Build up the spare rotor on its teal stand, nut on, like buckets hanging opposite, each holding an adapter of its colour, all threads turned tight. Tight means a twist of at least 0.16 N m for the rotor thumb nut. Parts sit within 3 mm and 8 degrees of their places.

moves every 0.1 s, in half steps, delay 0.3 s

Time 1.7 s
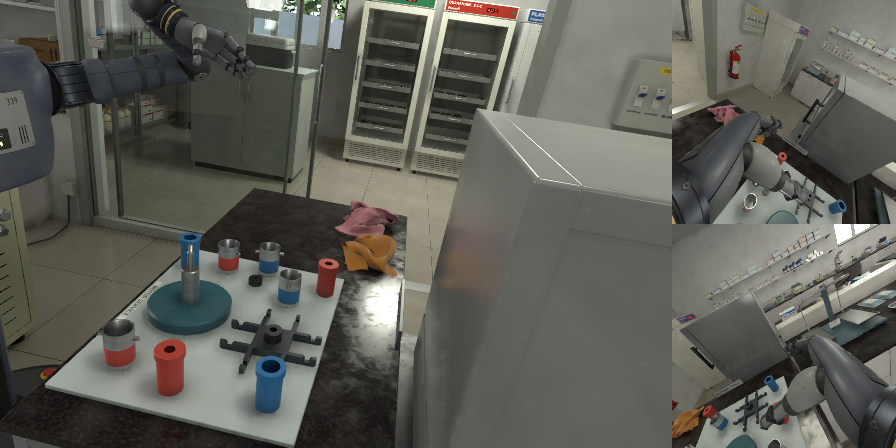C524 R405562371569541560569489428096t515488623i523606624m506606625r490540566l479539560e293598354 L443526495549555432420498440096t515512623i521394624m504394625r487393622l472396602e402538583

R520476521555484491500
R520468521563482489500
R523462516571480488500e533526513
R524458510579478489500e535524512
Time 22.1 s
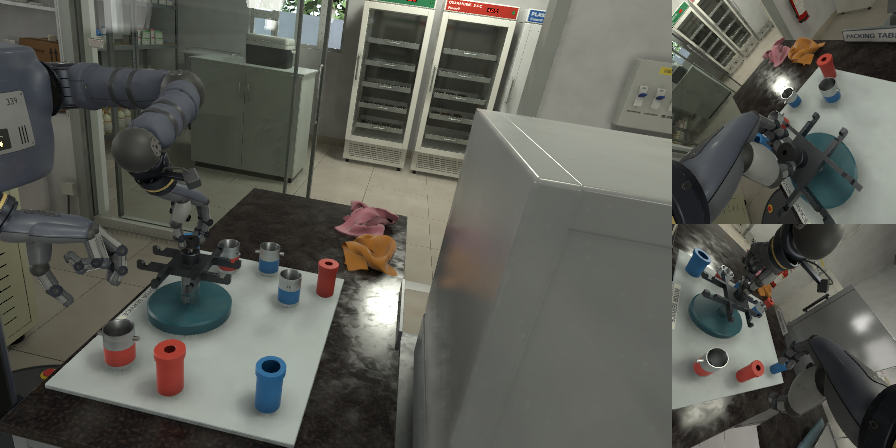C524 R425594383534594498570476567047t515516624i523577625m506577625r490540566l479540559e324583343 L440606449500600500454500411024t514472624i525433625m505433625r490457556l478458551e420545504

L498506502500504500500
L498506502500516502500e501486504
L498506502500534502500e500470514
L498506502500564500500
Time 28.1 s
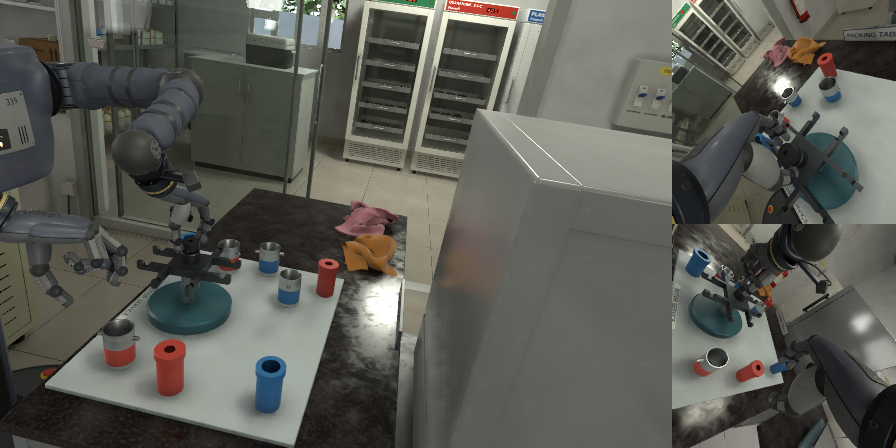C524 R425594383534594498570476567047t515516624i523577625m506577625r490540566l479540559e324584343 L440606449500600500454500411042t515482624i524425625m507425625r490460566l479461559e419543504

L500502500500510500500i500512500m500511500
L500500502500516500500t500489500i500512500m500511500e501488506
L500500502500530500500t501492498i499503499m500502499e500474514
L500500500500550500500t503475491i498509496m499508495r500500498l500499498
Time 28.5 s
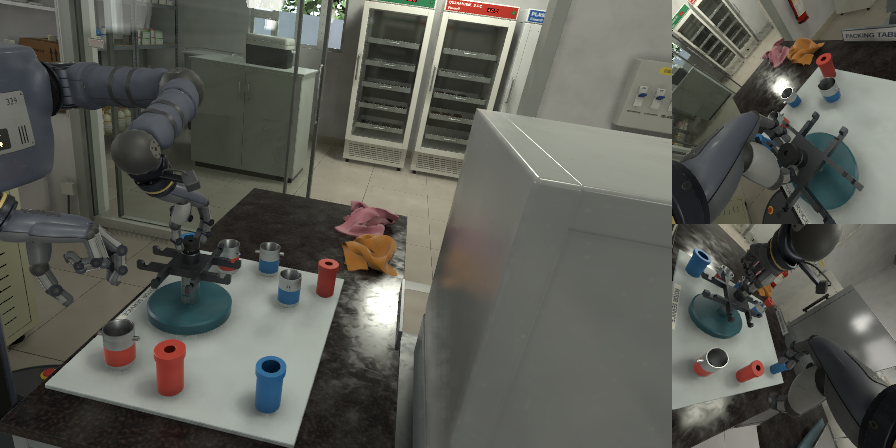C524 R425594383534594498570476567047t515516624i523577625m506577625r490540566l479540559e324584343 L440606449500600500453500412032t515477624i524430625m507429625r490460566l479461559e419543504

L500500498500574500500t505460482i497517493m499515492r500500497l501500497e506470548
L502500502500592500500t505459480i497521492m499518491l501499497
L502498502498600500500t505459481i496523492m499521491r500500497l501499498
L502498502498600500500i496523492r500500497l500500498
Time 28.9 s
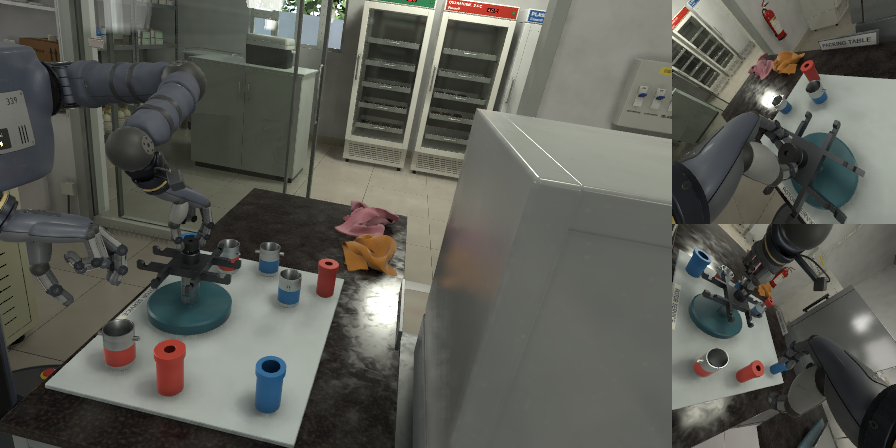C524 R425594383534594498570476567047t515516624i523577625m506577625r490540566l479540559e324584343 L440606449500600500433500426026t515474625i524433626m506433625r490460566l478461559e420539507

L502500500500600500500r500500497l500500498
L502500500500602500500t504459480m501519492r500500497l500500498
L500500500500602500500e497508590
L500500498500600500500r500499497l500499498
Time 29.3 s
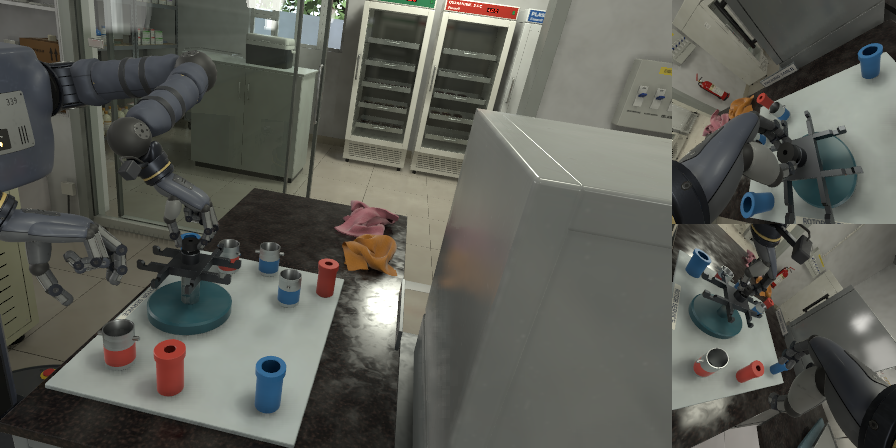C524 R425594384534594498570476567047t515516624i523577625m506577625r490540566l479540559e324584343 L440607449500600500401500490024t516472624i523433625m505434625r490460562l479460555e422535524

L500500498498588500500e493508556
L498500498498576500500
L498500498500570500500t504459480r499499499l500499499
L498500498500568500500
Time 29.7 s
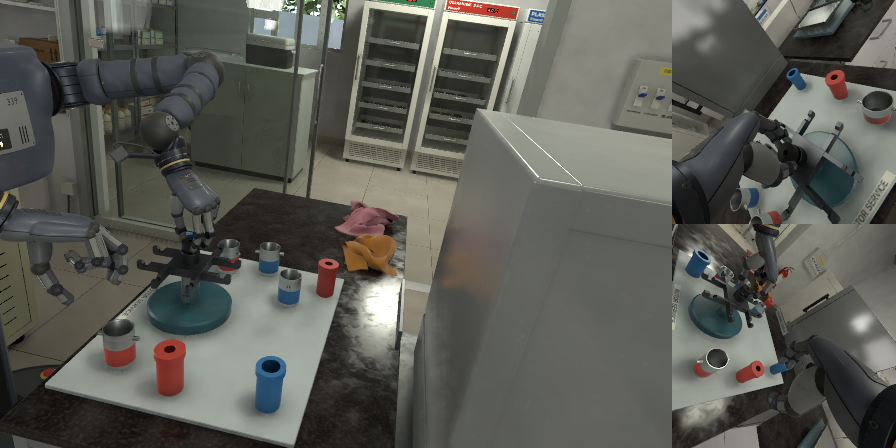C524 R425594384534594498570476567047t515516624i523577625m506577625r490540566l479540559e324584343 L440607449500600501422499562024t516473624i524433625m506434625r490460559l479460553e421537542

L498500498498568500500
L498500498500568500500m499520491r500499499l500500499e508566501
L498500498500574500500e510600490
L498500498500582500500e509594470
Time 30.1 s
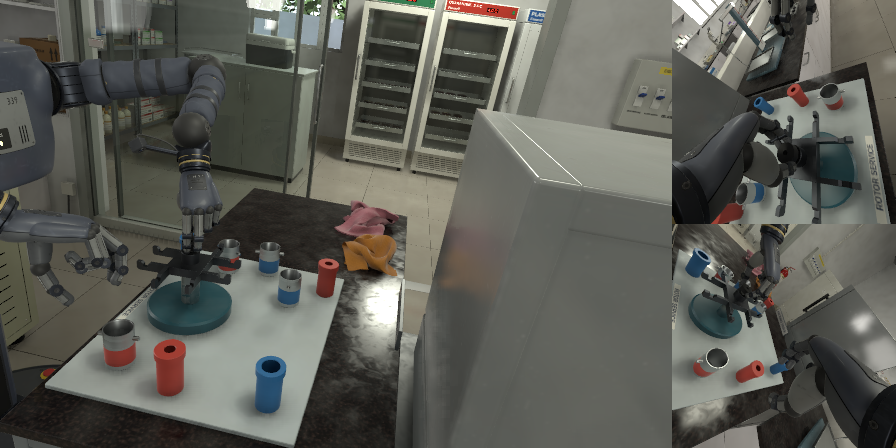C524 R425594384534594498570476567047t515516624i523577625m506577625r490540566l479540559e324583343 L440607449500600501466499594024t514473624i524433625m506433625r490459557l478458552e421540549

L498500498500590500500
L498500498502598500500
L498500498502602500500
L496500499500604500500
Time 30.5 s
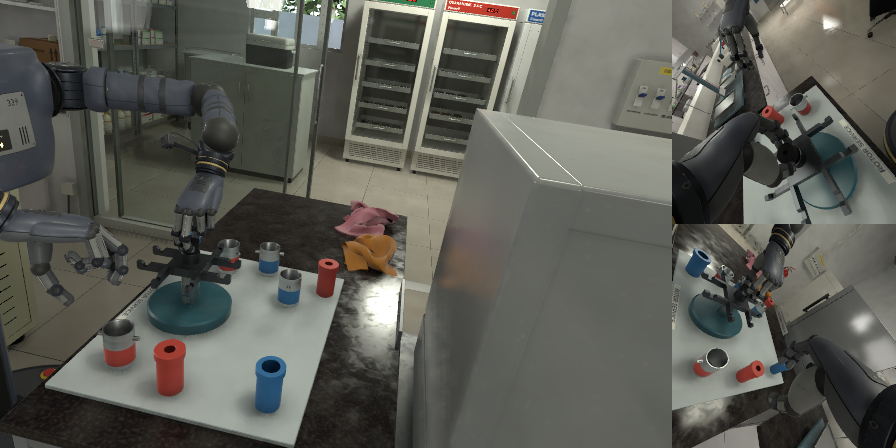C524 R425594384534594498570476567047t515516624i523577625m506577625r490540566l479540559e324584343 L440607449500600500521500598024t514473624i524434625m506434625r490458556l478458551e423557546

L496500499500576500500e499490421
L496500499502534500500
hold
hold
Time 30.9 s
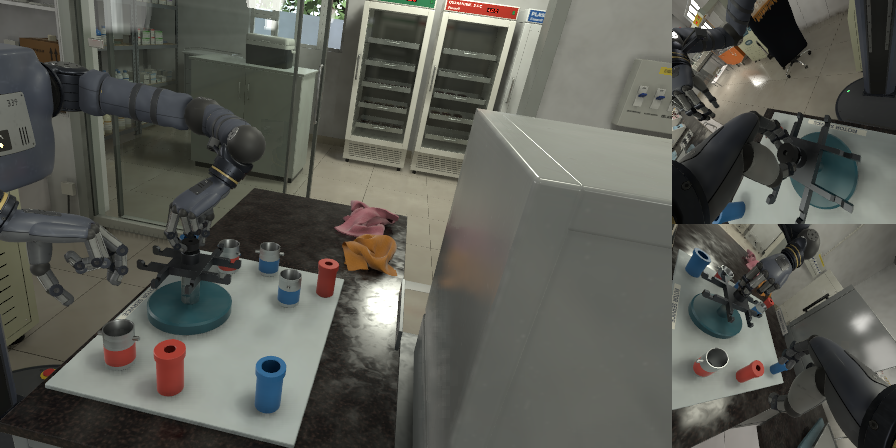C524 R425594384534594498570476567047t515516624i523577625m506577625r490540566l479540559e324584343 L440607449500600499582500557024t514473624i524434625m506434625r490458556l478458551e424562528

Lt505459482i497520493m499518492r500499500
Lt502479494i498510497m500509497
L496500501502498500500t500501500i499500500m501500500r500501500
L496500501502494500500t500502500i500498500m501498500r500501500
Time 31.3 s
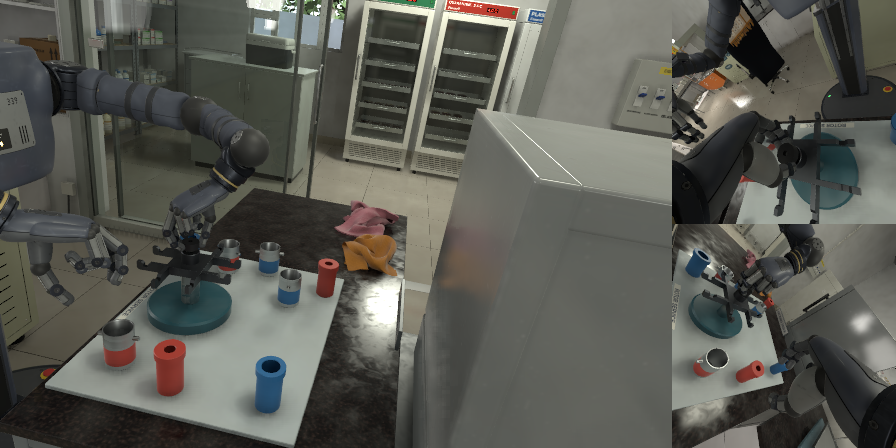C524 R425594384534594498570476567047t515516624i523577625m506577625r490540566l479540559e324584343 L440607449500600499590500544024t514473624i524434625m506434625r490458556l478458551e424560523

L498500500502486500500t500502500i500497500m500497500
L500500500502470500500t500502499i500496500m500496500
L500500502502450500500t501507499i500492500m500492500r500501502l500501502
L501500504500426500500i500494500m500494500r500501503l500501503
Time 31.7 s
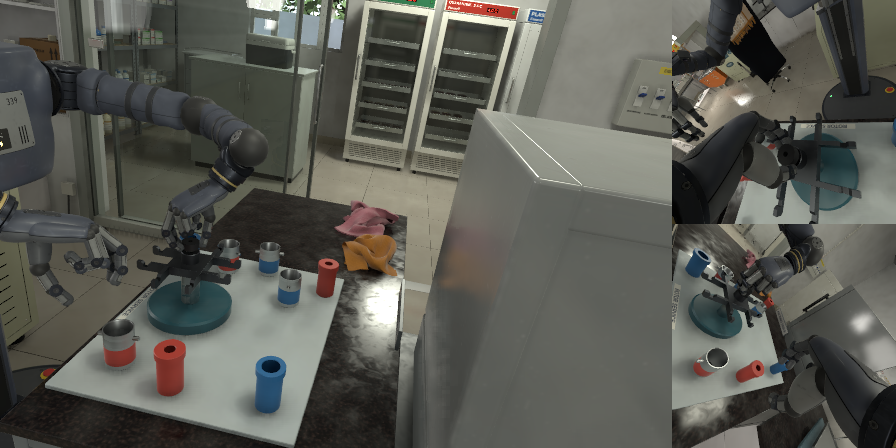C524 R425594383534594498570476567047t515516624i523577625m506577625r490540566l479540559e324584343 L440607449500600499588500547029t514477625i524433625m506433625r490458556l478458551e424561524

L500500502500408500500t501504500r500501507l501502506e495490588
L498498502500406500500t501500500l501500504
L498498500498410500500l500500502e491460566
L500498500498416500500t500498500r500500502l500500502
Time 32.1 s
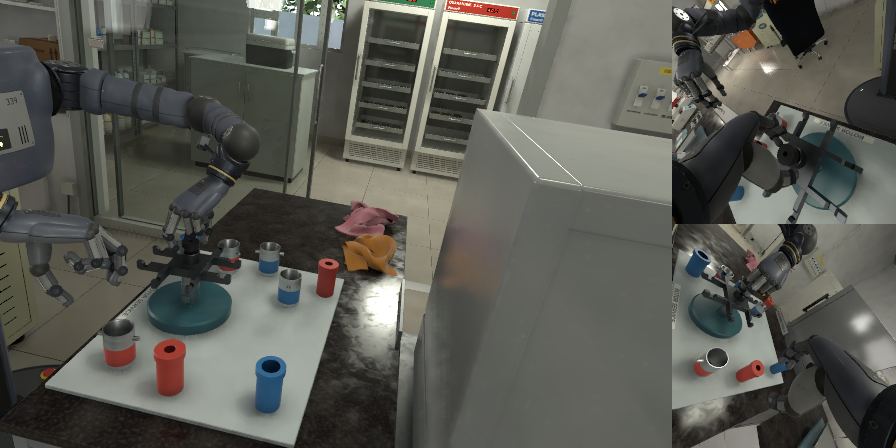C524 R425594383534594498570476567047t515516624i523577625m506577625r490540566l479540559e324584343 L440607449500600501558499581043t514483624i524425625m506425625r490459559l478459553e424562534

L500498500500422500500r500500502
L500500500500426500500r500500502
L498500500500426500500r500500502l500500501e499486504
L498500500500424500500
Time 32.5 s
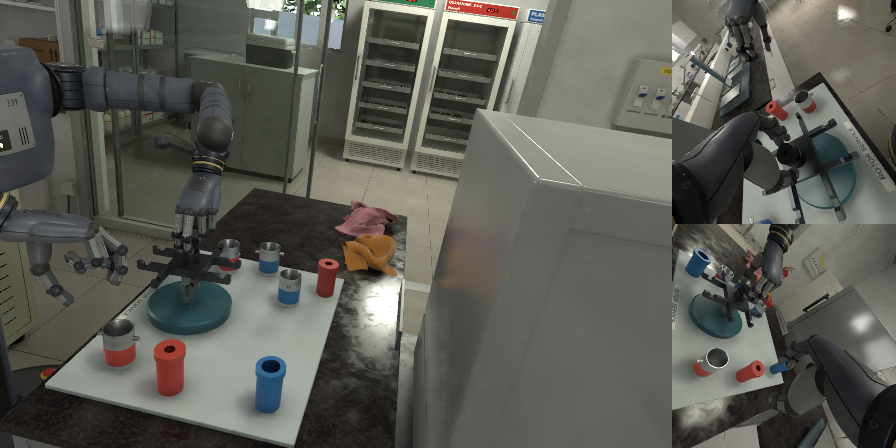C524 R425594384534594498570476567047t515516624i523577625m506577625r490540566l479540559e324584343 L440607449500600501495499600042t515482624i524425625m506425625r490460564l478460557e422554549

L502500498500422500500
L502500498500414500500l501500501
L502498498500404500500
L500498498500400500500l501501501
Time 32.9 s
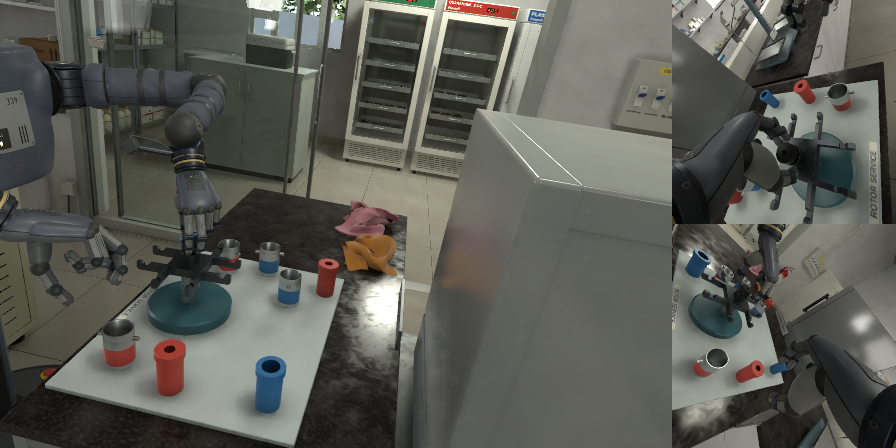C524 R425594384534594498570476567047t515516624i523577625m506577625r490540566l479540559e324583343 L440607449500600501442499581041t515482624i524425625m506425625r490460566l478460558e422549550

L500500500500398500500e507500410
L500500500502396500500
L500500500502396500500e498506403
Re500500500 L498502500502398502500e488480407
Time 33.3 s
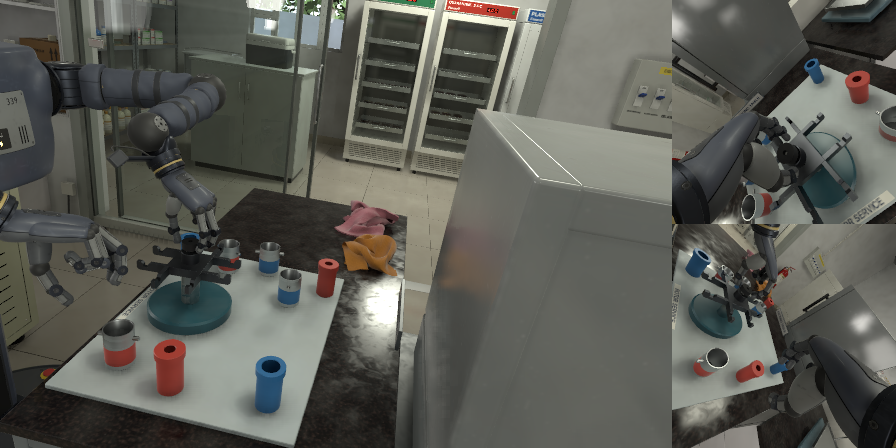C524 R425594384534594498570476567047t515516624i523577625m506577625r490540566l479540559e324583343 L440607449499600500403499523041t515482624i524425625m506425625r490460566l479461560e424549538

L498502500502398502500e480452408
L500500500502398500500e478468417
L500496500500408500500
L500500500500446500500
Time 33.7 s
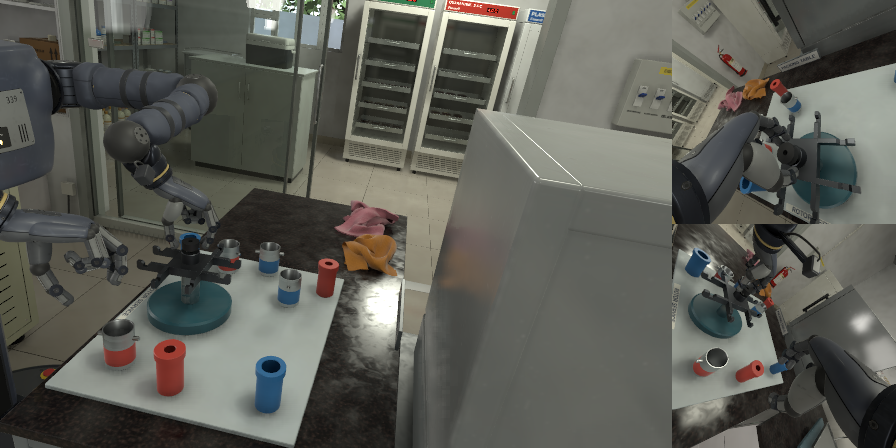C524 R425594384534594498570476567047t515516624i523577625m506577625r490540566l479540559e324583343 L440607449499600500415499447041t515482624i524425625m506425625r490460566l479461560e423548517

L500500502500482500500
hold
hold
L500500500500504500500t500496500i499505500m500505500
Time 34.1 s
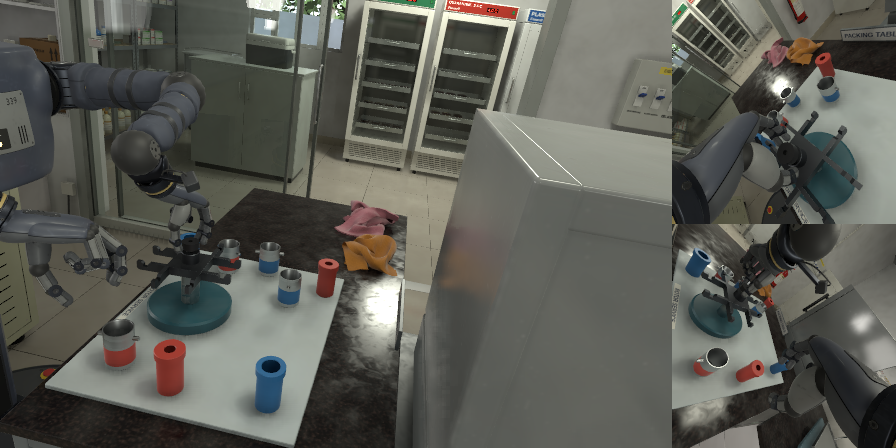C524 R425594383534594498570476567047t515516624i523577625m506577625r490540566l479540559e324583343 L440607449500600500454500411041t515482624i524425625m506425625r490460566l479461560e420546504

L500502500500506500500t500489500i499512500m500512500
L500500500500508500500t500489500i500512500m500512500e499486504
L500500500500514500500t500490500i500509500m500511500e498478500
L500500498500532500500t501494498i499505498m500503498r500500499e500472510
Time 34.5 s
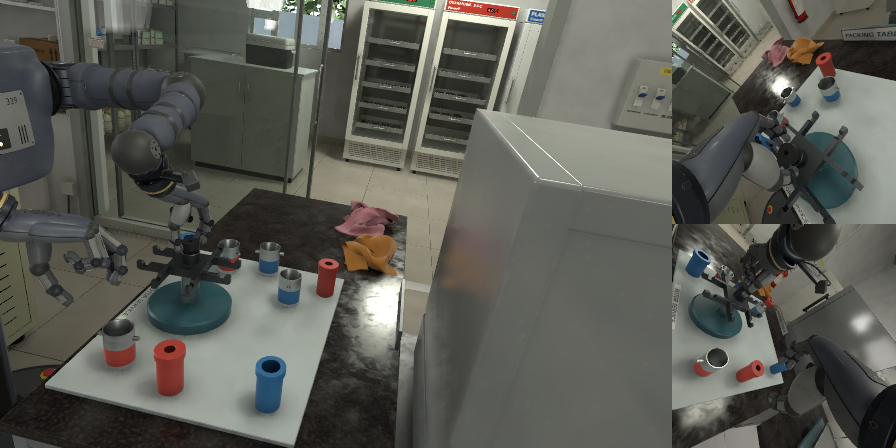C524 R425594383534594498570476567047t515516624i523577625m506577625r490540566l479540559e324583343 L440607449500600500453500412037t515480624i524428625m506428625r490460566l479461560e420546504

L500500498500550500500t502477492i498512495m500510494r500500497l500500498
L500502500500574500500t504463484i497519492m499517490l500500497e508474547
L500500500500592500500t504460482i497522492m499519491r500500497
L500498500500600500500t505460482i497523492m499520491r500500497l501500497
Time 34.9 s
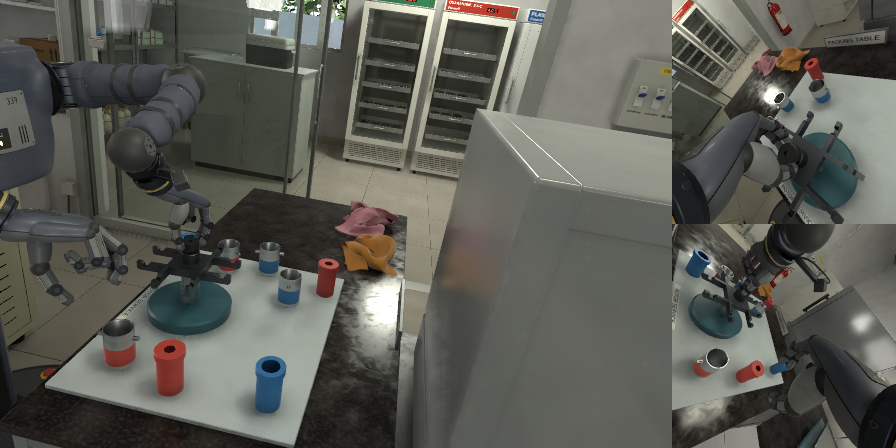C524 R425594384534594498570476567047t515516624i523577625m506577625r490540566l479540559e324583343 L440607449500600500438500422027t515475624i524433626m506434626r490460566l479461560e420541506

L500498500500602500500m500520491r500500497
L500498500500600500500t504461482r500500497l501499498
L500498500500600502500i495522492r500500497l500500498
L498500500500602502500e495504590
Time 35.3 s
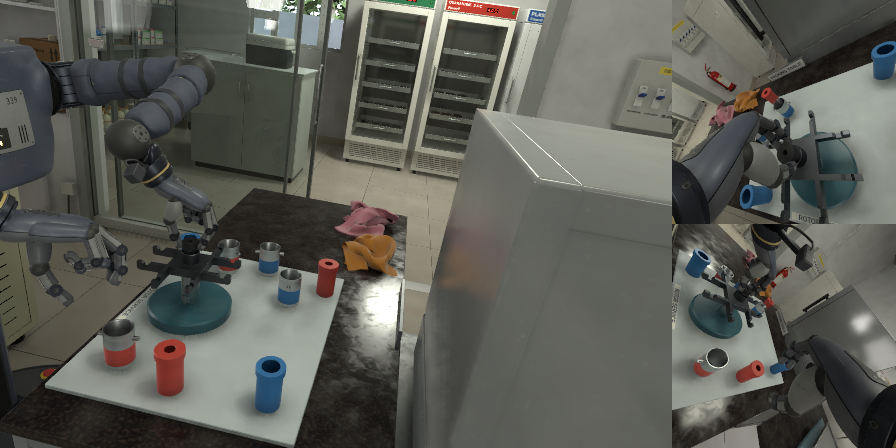C524 R425594384534594498570476567047t515516624i523577625m506577625r490540566l479540559e324583343 L440607449500600500402500481023t515473624i525434625m504435625r490460562l479461556e422537519

L498500500498600500500r500499497l500500498
L498498500498590500500
L498500500500580500500
L498500498500574500500r499499499l500499499e497508521
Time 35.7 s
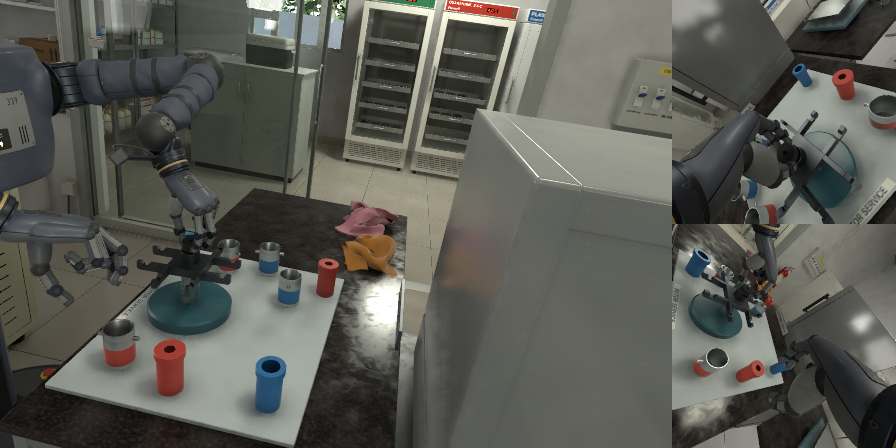C524 R425594384534594498570476567047t515516624i523577625m506577625r490540566l479540559e324583343 L440607449500600501416499555023t515473624i524434625m504435625r491460559l479461553e422537539

L498498498498570502500
L498498498498568500500
L498498498500568500500r500499499l500499499e508576501
Re498498498 L498498498500576500500e510602486
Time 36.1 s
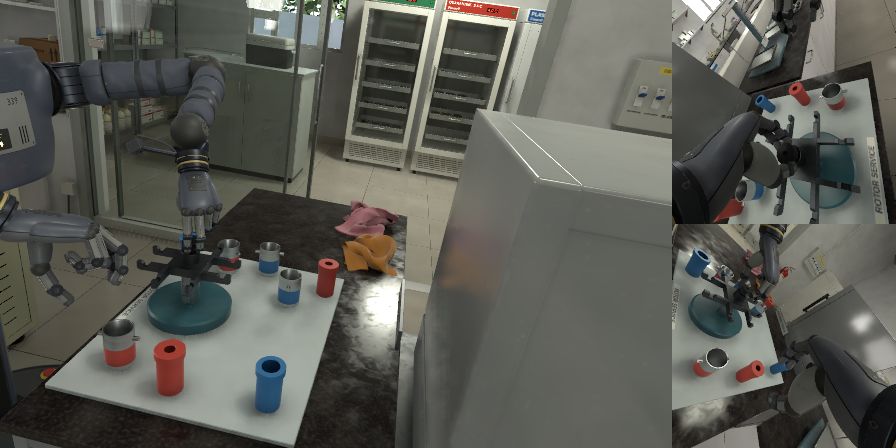C524 R425594384534594498570476567047t515516624i523577625m506577625r490540566l479540559e324583343 L440607449500600501462499593024t515473624i524434625m504435625r490459557l479460552e421539548

L498500500500584500500e508584464
L498500500500592500500
L498500500502598500500
L498500500500602498500
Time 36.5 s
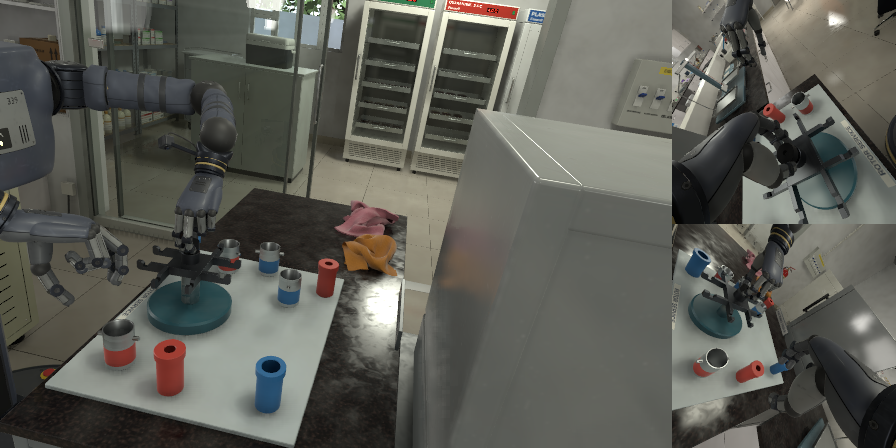C524 R425594384534594498570476567047t515516624i523577625m506577625r490540566l479540559e324583343 L440607449500600500517500599023t515473624i524434625m504435625r490458556l478459551e422554548

L498500500500600500500
L496498501500568500500
hold
Lt503460481r500499500
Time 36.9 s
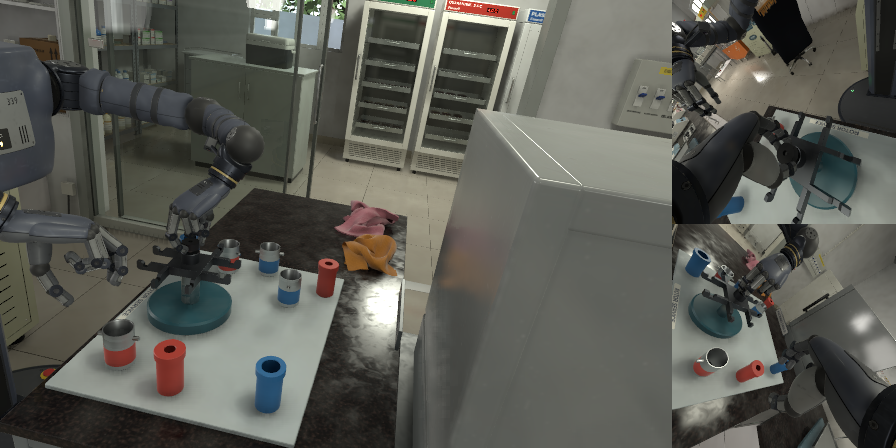C524 R425594383534594498570476567047t515516624i523577625m506577625r490540566l479540559e324583343 L440607449500600500579500561023t515473624i524434625m504435625r490458556l478459551e424562532

hold
Lt502465485i497519493m501517492
Lt501485496i499508498m501507497
L498498500t501500500i500499500m500499500r500501500
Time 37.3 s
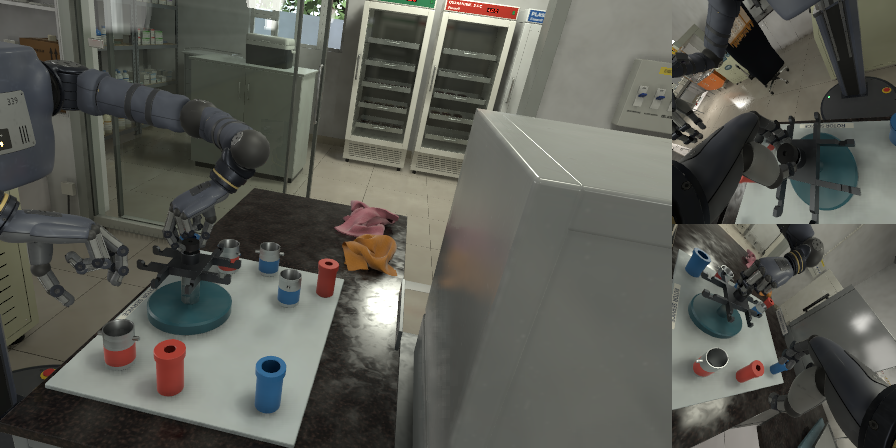C524 R425594384534594498570476567047t515516624i523577625m506577625r490540566l479540559e324583343 L440607449500600499590501544023t515473624i524434625m504435625r490457556l478459551e424562523

L498500500502494498500t501501500i500498500m500498500
L498500500502488498500t501502500i500497500m499497500e501492516
L500500502500472500500t501502500i500496500m499496500
L500500502500454500500t501507500i500492500m500492500r500501503l500500502
L500500502500430500500i500494500m502493500r500501504l500501503
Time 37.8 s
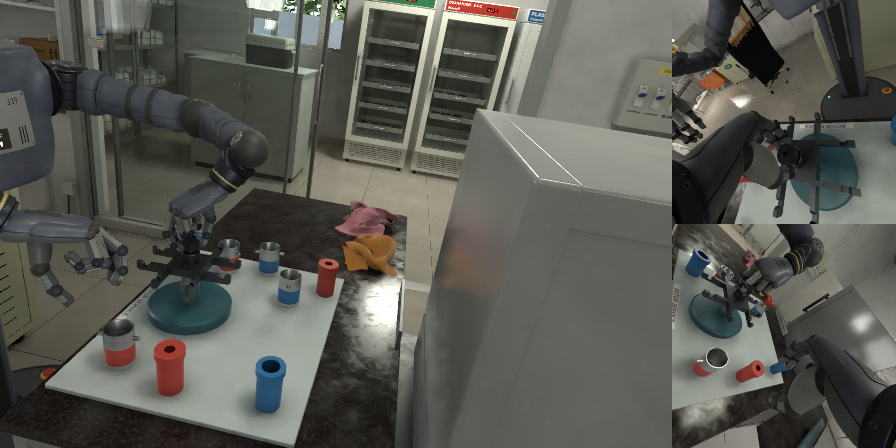C524 R425594383534594498570476567047t515516624i523577625m506577625r490540566l479540559e324583343 L440607449500600500589500545028t515477624i524433626m504434625r490458556l478459551e424562523

L500500502500410500500t500503500r500501507l501502506e496492586
L500500502500406500500l500501504
L500498500498408498500t500499500m501500500r500501504e491464568
L500498498498414498500m501500500r500500502l500500502
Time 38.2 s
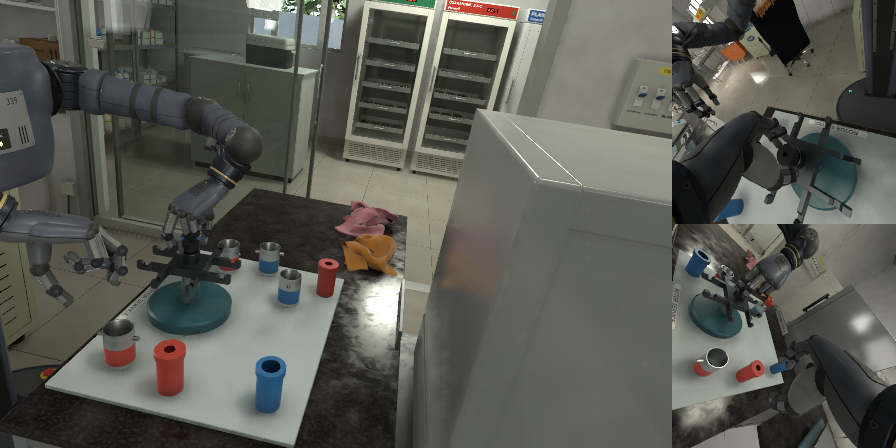C524 R425594383534594498570476567047t515516624i523577625m506577625r490540566l479540559e324583343 L440607449500600501568499573041t515482624i524426626m504426625r490459558l478459552e424562533

L498498500498422500500r500500502
L498500500498426502500t500499500e495456517
L500500500500428500500l500500501e496446503
L500500500500428500500l500500501
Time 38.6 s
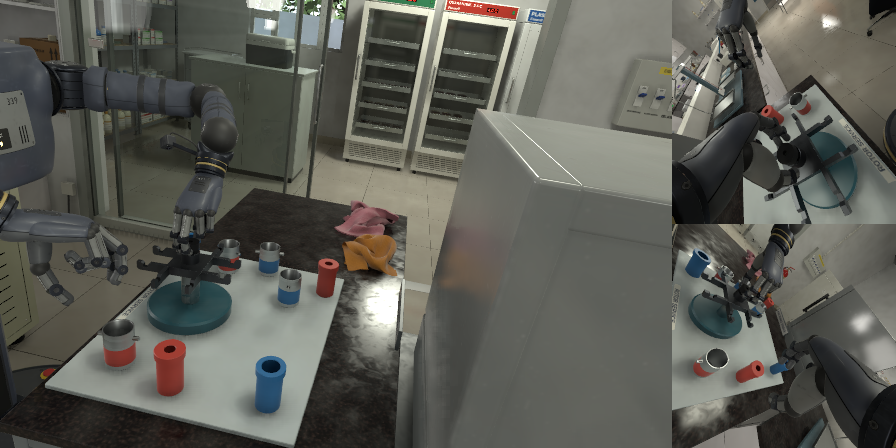C524 R425594384534594498570476567047t515516624i523577625m506577625r490540566l479540559e324583343 L440607449501600500505499600042t515482624i524425626m506425625r490460564l478460557e422555549

L500498498500428500500r500500501
L500498498500420500500l501500501
L500500500500408500500e509488446
L502500500500402500500
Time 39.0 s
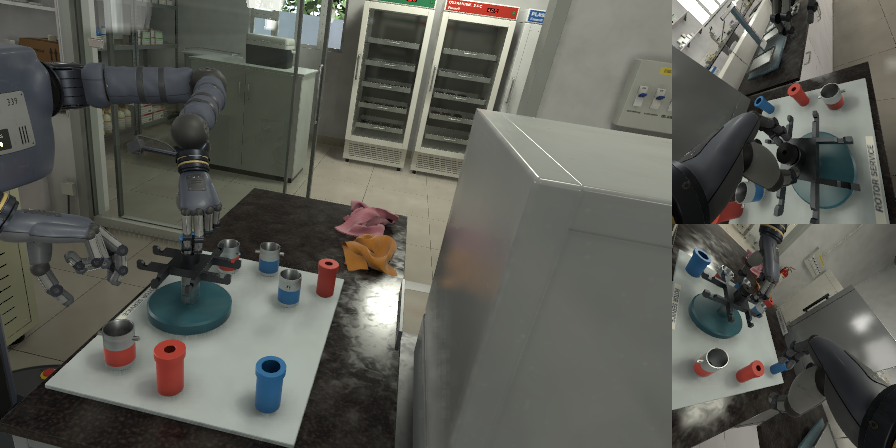C524 R425594384534594498570476567047t515516624i523577625m506577625r490540566l479540559e324583343 L440607449500600500452500588042t515482624i524425626m506425625r490460565l478461559e421546550

L502500498500398500500e508492414
L500500498500396500500
L500500500502398500500
L500500500502398502500e494514406
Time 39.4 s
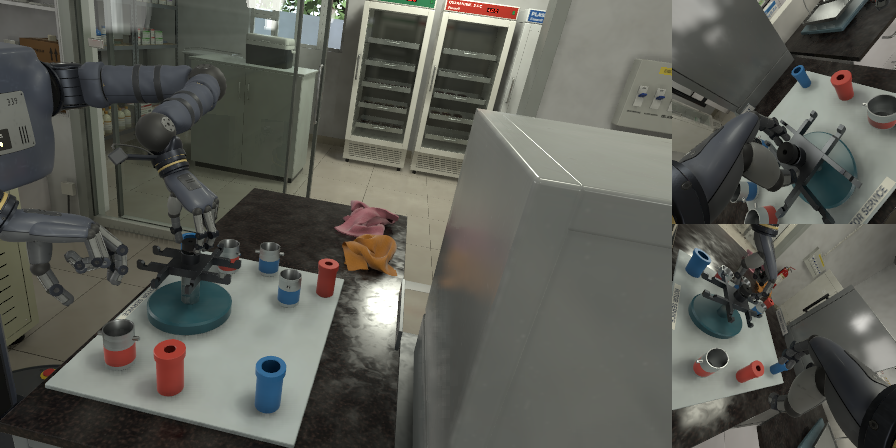C524 R425594384534594498570476567047t515516624i523577625m506577625r490540566l479540559e324583343 L440607449500600500408500539042t515482624i524425626m506425625r490460566l479461559e423544539

L498502500500396502500e484484407
L498500500500396502500e480476416
L500498500502400500500
L498500500502430500500
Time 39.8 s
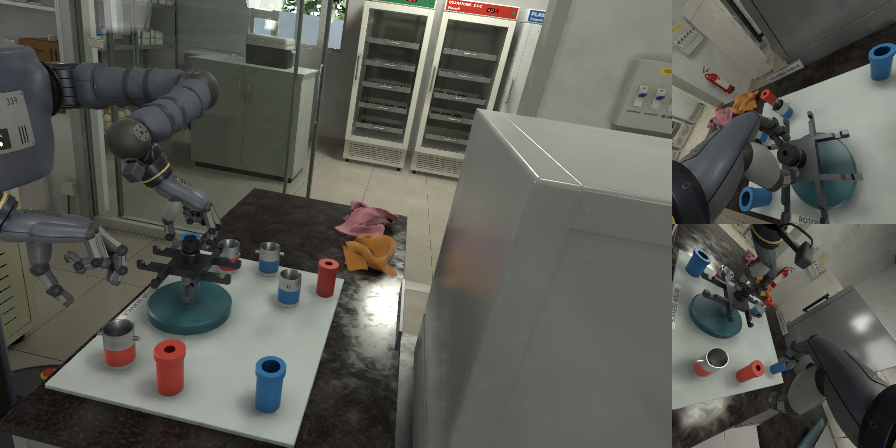C524 R425594384534594498570476567047t515516624i523577625m506577625r490540566l479540559e324583343 L440607449500600500407500463042t515482624i524425626m506425625r490460566l479461559e423545519

L498502500500470502500
L500500502
hold
Lt500498500i500502500m500502500
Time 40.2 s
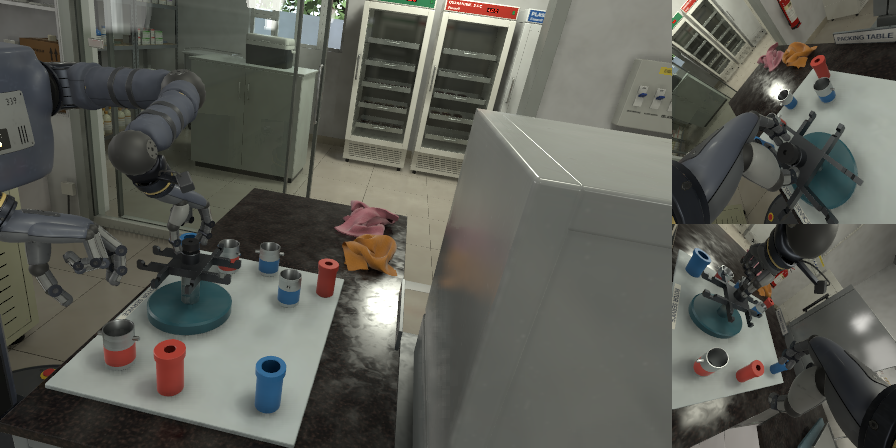C524 R425594383534594498570476567047t515516624i523577625m506577625r490540566l479540559e324583343 L440607449500600500452501412042t515482624i524425626m506425625r490460566l479461559e420545504

L500500500500502500500t500490500i500510500m500510500
L500500500500504500500t500488500i500512500m500512500
L500500500500508500500t499489500i500513500m500512500
L500500500500512500500t500498499i499503499m500500499e499484504
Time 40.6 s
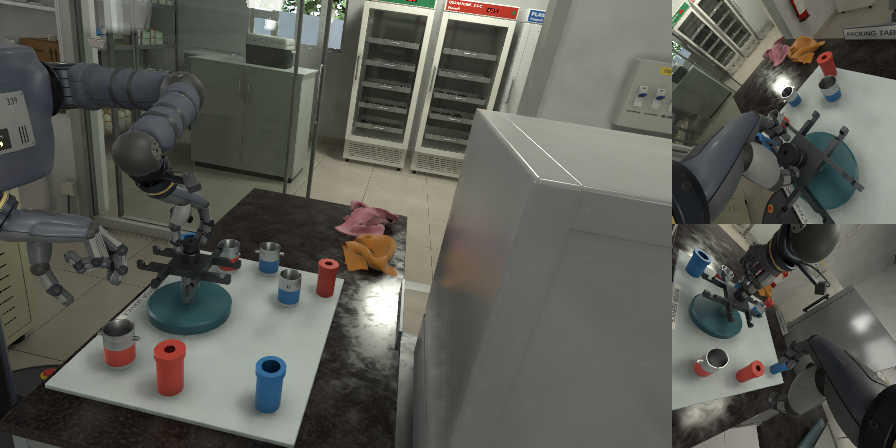C524 R425594384534594498570476567047t515516624i523577625m506577625r490540566l479540559e324583343 L440607449500600500454500411041t515481624i524425626m506425625r490460566l479461559e420545504

L500500498500526500500t501481494i498510496m499507496r500500498l500500498e498468511
L498502498500544500500t503465485i497517493m499514492r500500497
L500500500500566500500t504459481i497522492m499519491l500500497
L500498502498588500500t504461482i497522492r500500497e510474561
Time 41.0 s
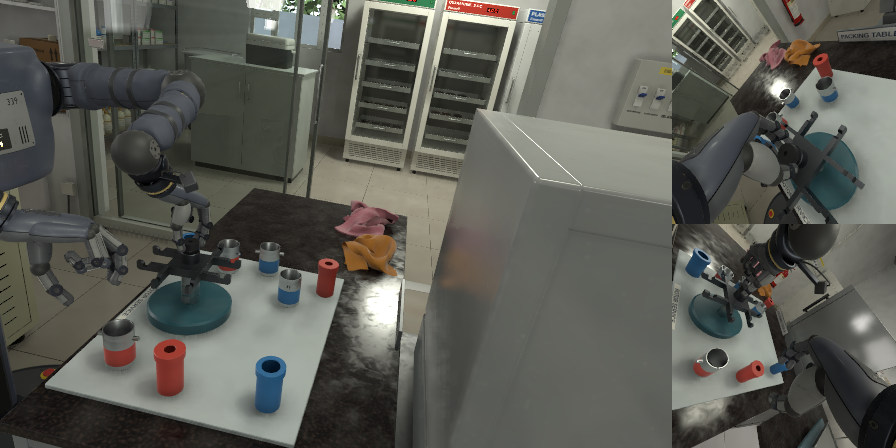C524 R425594384534594498570476567047t515516624i523577625m506577625r490540566l479540559e324583343 L440607449500600500449500414027t515476625i525433627m506434626r490460566l479461559e420544504

L500500502498598500500t504461482i496524491m500520491r500500497l501500498
L500500500500600500500l501499498
L500500500500602500500r500500497l500499498
L500500500500602500500
